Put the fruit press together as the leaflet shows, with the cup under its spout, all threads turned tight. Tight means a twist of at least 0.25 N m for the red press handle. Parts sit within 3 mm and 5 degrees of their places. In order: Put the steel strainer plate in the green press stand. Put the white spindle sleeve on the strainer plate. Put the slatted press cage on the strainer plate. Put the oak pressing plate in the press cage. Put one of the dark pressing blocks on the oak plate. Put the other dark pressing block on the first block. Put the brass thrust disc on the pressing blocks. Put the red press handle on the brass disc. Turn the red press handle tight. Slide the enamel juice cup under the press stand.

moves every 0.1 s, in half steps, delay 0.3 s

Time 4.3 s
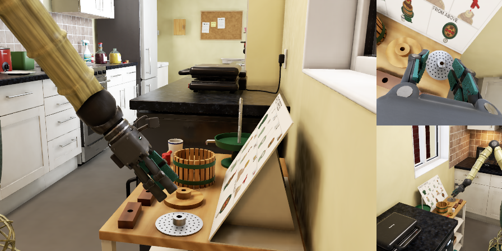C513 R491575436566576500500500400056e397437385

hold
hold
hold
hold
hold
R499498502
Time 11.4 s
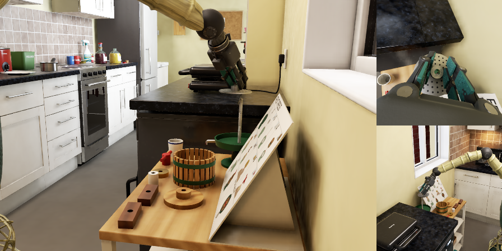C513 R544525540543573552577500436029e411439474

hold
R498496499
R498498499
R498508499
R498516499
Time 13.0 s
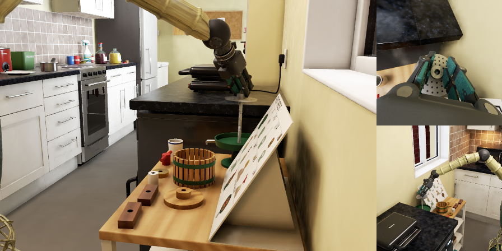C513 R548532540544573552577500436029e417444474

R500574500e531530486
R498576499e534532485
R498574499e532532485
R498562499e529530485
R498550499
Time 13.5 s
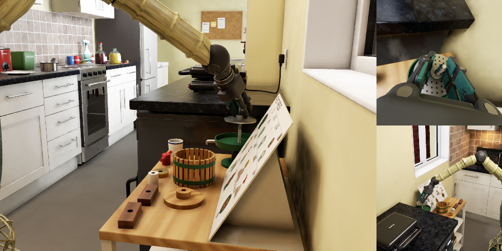C513 R548551540544573552577500436029e425451470

R498534499
R498522499
R498508499
R500500500
hold
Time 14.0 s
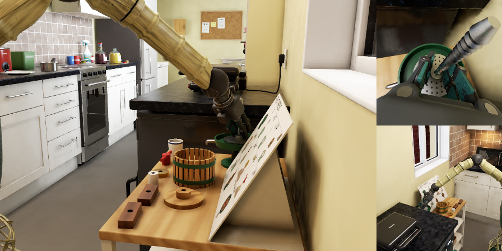C513 R548567540544573552577500436029e432458467

hold
R498500499500500500515
hold
hold
hold
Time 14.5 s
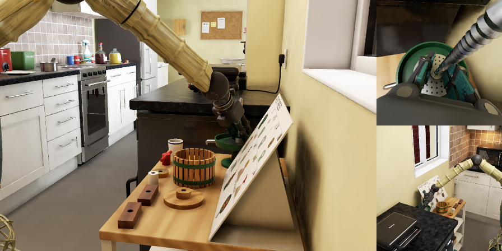C513 R548568540544573552577500436029e433459466

R498498499
R488486488
R476472472
R462454455
R448450443500500500512e461438443
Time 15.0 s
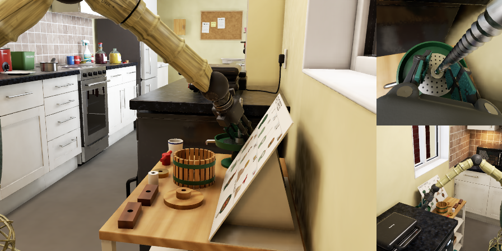C513 R548568539544573552577500436044e433459466

R433462441500504500500e457438434
R421482443499508502500e455444433
R412498448499510502500
R408504451499512502500
R409506449499512502500
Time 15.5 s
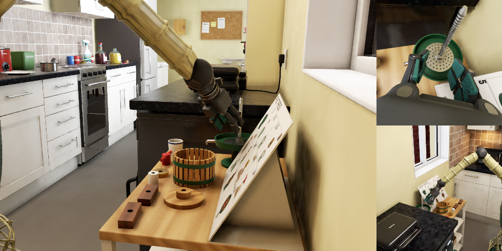C513 R534558526546572551575499434056e424445453

R408508451499512502500
R408510451499512502500
R408510451501512503500e470486416
R410516451501512503500e476494417
R412526452500514500500e484504419
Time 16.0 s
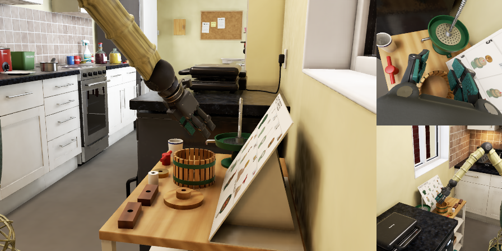C513 R510559512551573546567499426056e414435432

R416538454500514500500e498520419
R421548457499514502500e508532424
R429558463499512502500e522544433
R436562466499512502500e530550443
R456550476499508502500e528542460
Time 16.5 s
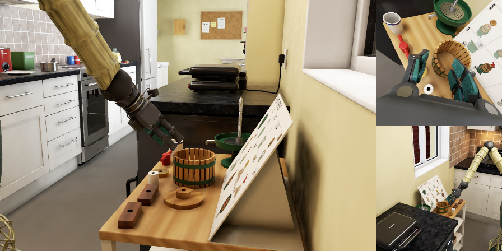C513 R486565499557572539557500418056e409436408

R471536486500506500500e520530477
R485518495e511514492
hold
hold
hold
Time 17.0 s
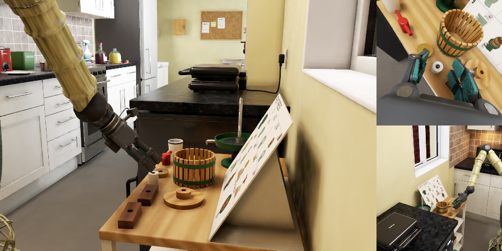C513 R473578492559573534550500413056e416447395

hold
R513514502
R524530505
R527536509501500503500
R520528510
R510514507
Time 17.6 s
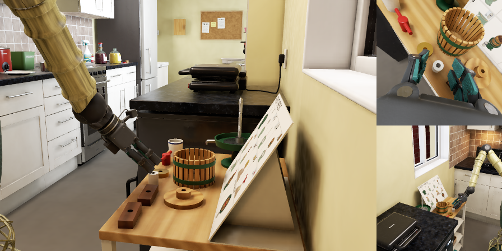C513 R474579492560573534550499413056e417448394

hold
hold
R499498502500500500464
hold
hold
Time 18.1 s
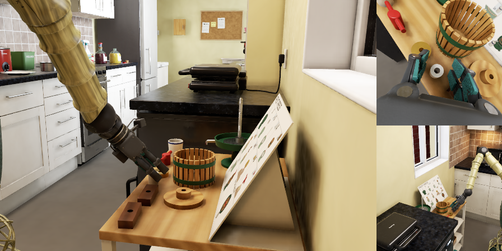C513 R479585494559573534550501413056e423454395

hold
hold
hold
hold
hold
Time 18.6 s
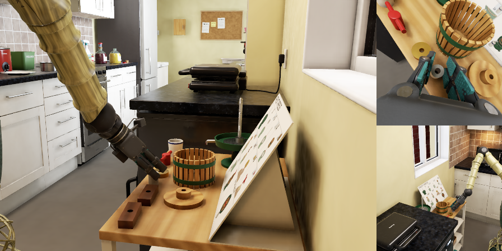C513 R478585494559573534550501413029e423454396

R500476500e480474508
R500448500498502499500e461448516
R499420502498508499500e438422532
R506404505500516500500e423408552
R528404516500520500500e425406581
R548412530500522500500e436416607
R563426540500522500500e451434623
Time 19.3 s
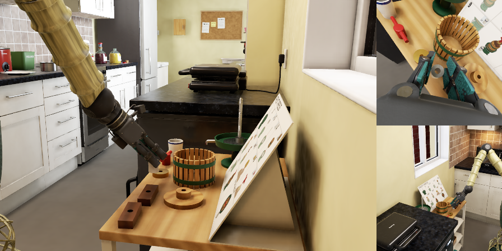C513 R479572494560573532547500412030e415445399

R571434546500520500500e460450632
R576440549498520499500e467466635
R578444549499520497500e473480627
R578446549501520498500e491496596
R579446548501520498500e518512549
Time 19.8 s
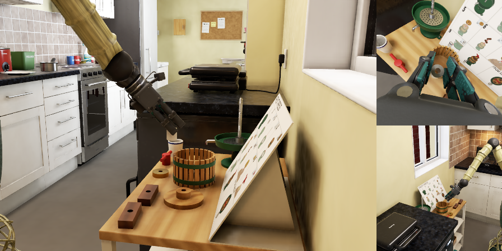C513 R494551503565574520529500404029e399425427

R579446548500520500500
R579448548500518500500
R577448551501518498500
R579448552501520498500e545536535
R582454551501520498500e549544542
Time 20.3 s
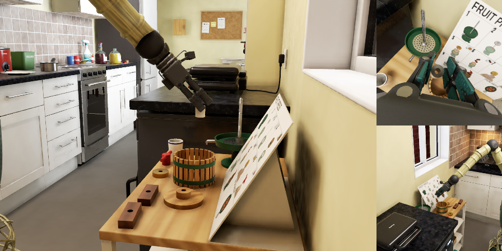C513 R515537516567574507510500401029e400425448

R584462550501520498500e550548553
R584472555501518498500e551556565
R579484552501518498500e549560568
R563496540500514496500e539554557
R543500526500508496500
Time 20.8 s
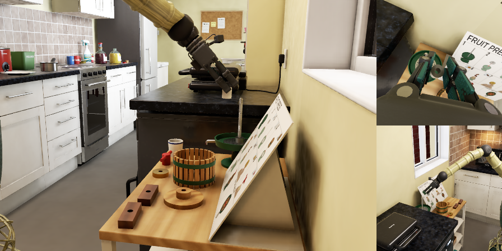C513 R537525531567574495492500400029e414437458

R519500511
R505500503501502498500
hold
hold
hold
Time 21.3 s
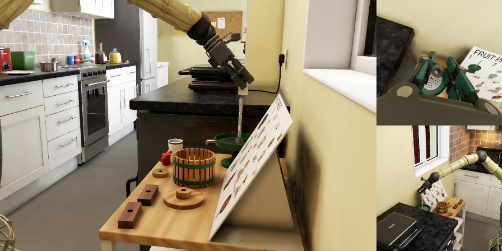C513 R549524538567574489483501401029e423449470

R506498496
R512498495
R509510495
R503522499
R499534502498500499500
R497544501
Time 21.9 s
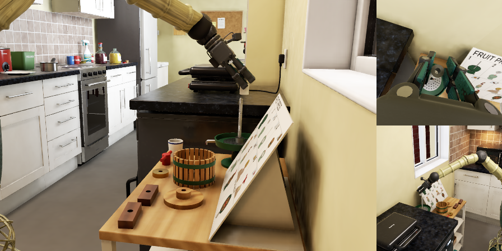C513 R551524538567573489483501401029e424449470

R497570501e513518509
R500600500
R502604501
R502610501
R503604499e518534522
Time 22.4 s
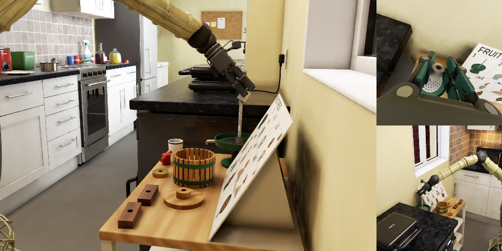C513 R551532538568573489483501401029e425451472

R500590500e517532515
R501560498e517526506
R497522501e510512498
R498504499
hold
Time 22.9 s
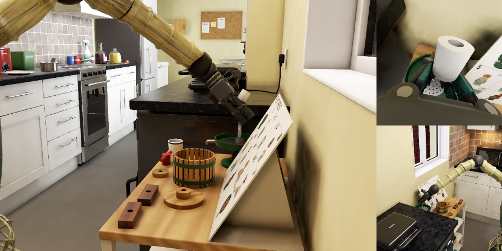C513 R551556538567573488483500402018e429459477

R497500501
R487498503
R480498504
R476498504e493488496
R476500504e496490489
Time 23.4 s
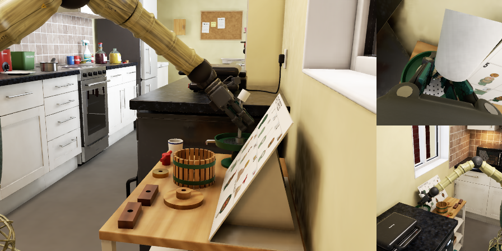C513 R551559538567573488483500402020e430461477

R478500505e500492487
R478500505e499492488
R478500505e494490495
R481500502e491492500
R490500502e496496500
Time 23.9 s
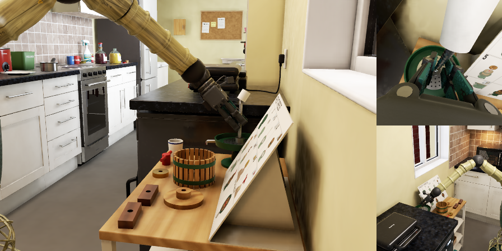C513 R545559539567573488483500402020e429458476

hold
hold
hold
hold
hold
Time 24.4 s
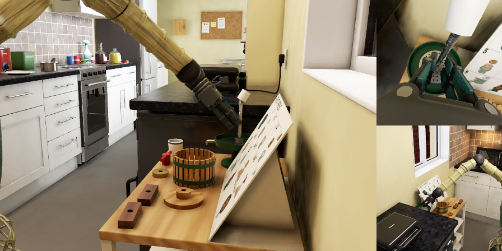C513 R541559539567573488483500402020e427456475

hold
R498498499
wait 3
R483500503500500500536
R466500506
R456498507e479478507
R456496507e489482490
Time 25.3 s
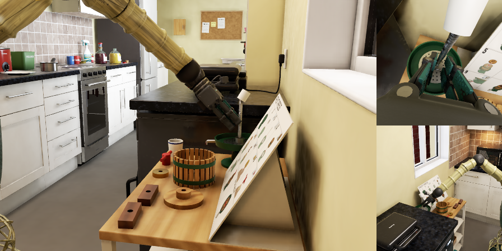C513 R541559539567573488483500402020e427456475

R468478507e499486470
R480456504e496482467
R490436502e489478472
R497426501e485476475
R500422500e485476477
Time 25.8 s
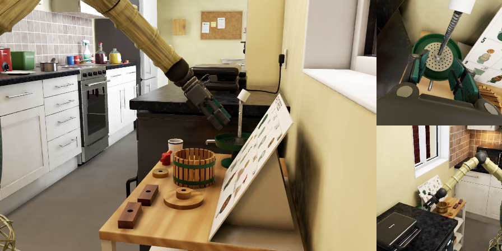C513 R531557541567573488483500402056e423450473

R500426500e486478480
R500440500e487484485
R500458500e492490489
R500480500
R502494501
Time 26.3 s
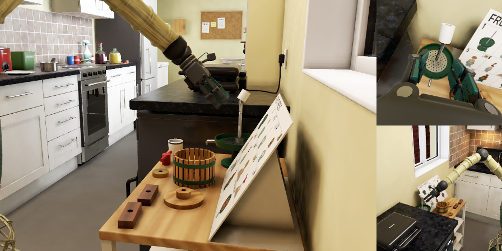C513 R530538541567573488483500401056e420444467

hold
hold
hold
R507492499501498507500
R514482498503496517500
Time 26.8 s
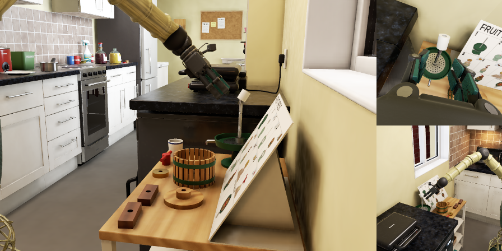C513 R530532541567573488483500401056e418443465

R528476494503492526500
R538472496505490531500
R546474496506488534500
R552478494503488535500
R558484491501490534500e562590510
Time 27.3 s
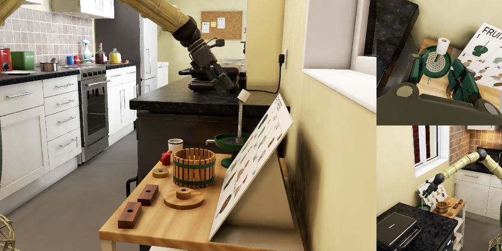C513 R534528541557582492487500401056e424447460

R562490492503490530500
R553496492502492523500
R536498495501494516500
R516498499498496508500
R506498501499500502500
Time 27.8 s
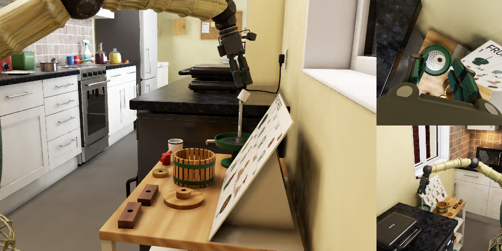C513 R549523538529596499497500400056e440468460

hold
hold
R499500502
hold
hold
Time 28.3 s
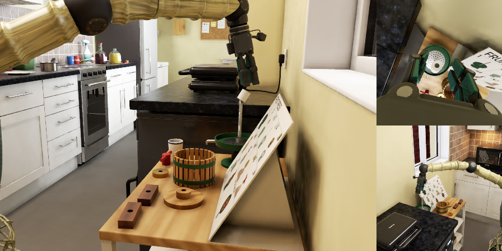C513 R553523538523597500499500400056e444477467

R502518501499498502500
R504536502499496502500
R505544503
R504532500502498501500
R501516498
R501506498500500500500
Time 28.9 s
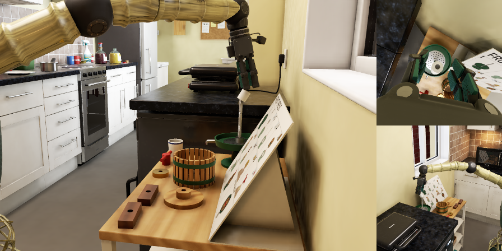C513 R553527538523597500500500400056e444478467

hold
R499498502500500500464
hold
hold
hold
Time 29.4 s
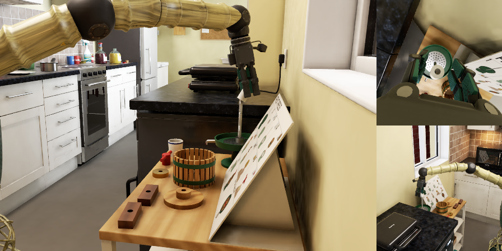C513 R554532538522597500501500400056e445480466

hold
hold
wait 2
R498498499500500491500
R494496499500500482500
R492494498500500473500e479444456
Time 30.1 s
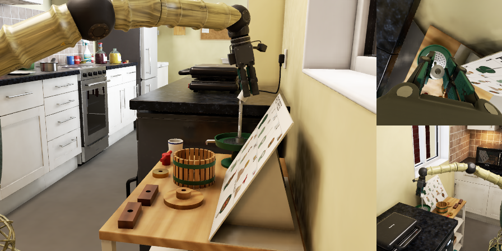C513 R554532538522597501501500400029e445480466

R491492500500500469500e472438457
R489490499499500466500e466434465
R487492500500500464500e462434477
R487494500499500466500
R487494500500498469500
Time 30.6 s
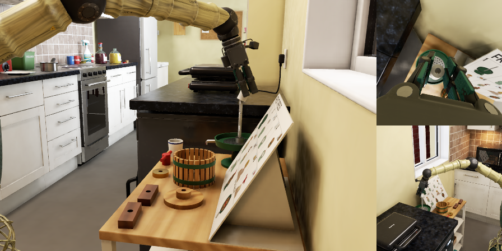C513 R552531538540592500501500400029e441469458

R488496501500498473500
R491496500499500479500
hold
hold
R500502500500500500500
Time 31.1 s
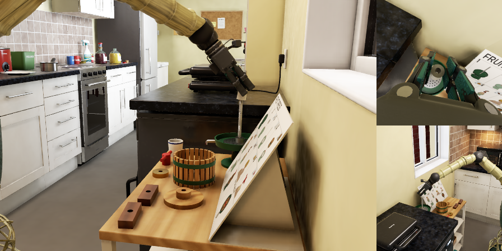C513 R549529538566575500501499400029e430453456

hold
hold
hold
R496500498502498492500
R494502499502498483500
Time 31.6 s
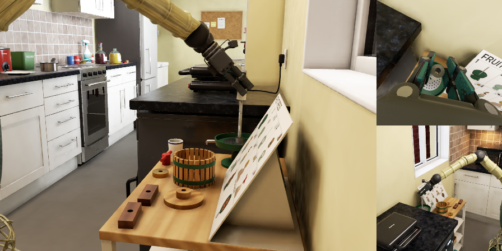C513 R549529538569572500501499400029e428451458

R494510499501500485500
R497522501e497500510
R502532501500500500500e508510502
R501534498
R498546499
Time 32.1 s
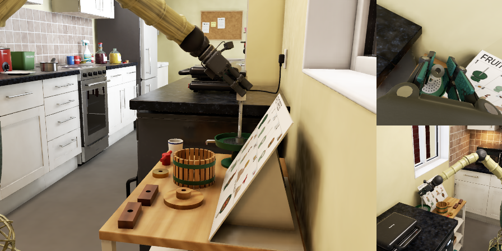C513 R548530538575566501502500400029e424447461

R499562502
R500578500e515526523
R500580500e519530520
R500576500
R500564500
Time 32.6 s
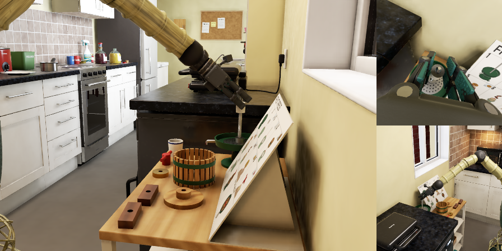C513 R548542538575566501502500400029e426451464

R498544499
R498530499
R500514500
hold
R500502500
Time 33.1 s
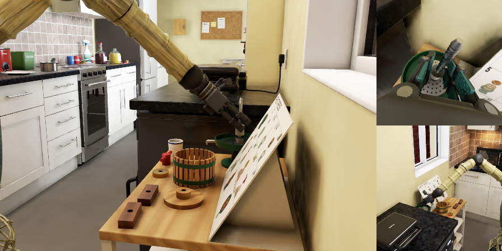C513 R548560538575566501501500400029e430457470

hold
R500502500500500500515
hold
hold
hold
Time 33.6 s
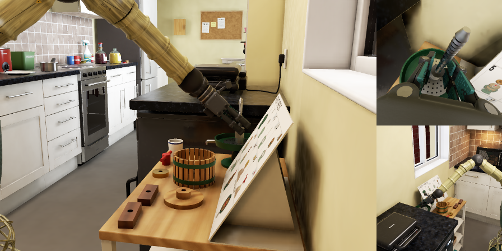C513 R548562538575566501501500400029e430458470

R496496500
R482486500
R464472500e478468489
R443456499499500502500e467452481
R431454495500500504496e459444475
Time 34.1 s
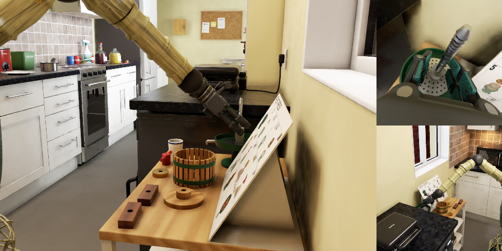C513 R547562538575566501501500400044e430458471

R434472485499500515500e474460458
R444496477500502527500e500484436
R456514467499502533500e522506419
R459524465500500536500
R461526465499500538500
